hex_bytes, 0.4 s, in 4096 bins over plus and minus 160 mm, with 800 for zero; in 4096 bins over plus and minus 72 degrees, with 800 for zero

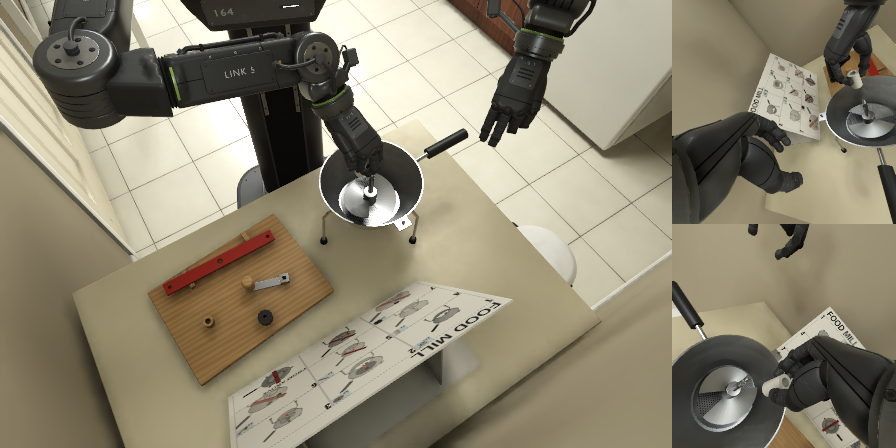R 35 627 453, 0 100 1, 72 1 -70, 13, tips 13 25 105, 19 50 105, 5 50 106, -9 35 49, -18 35 44. L 239 552 468, 0 100 0, 42 0 91, 36, tips 12 -15 105, 20 -64 105, 5 -64 106, -8 -34 56, -18 -33 50. Base. Camera 857, -1 88 47, 100 1 0

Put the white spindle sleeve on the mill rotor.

87C815899800800800FFA7FA7F38018008008008008008008008008008008008008008008008008008008C2800800800800800800800800800800800800800800800800800800
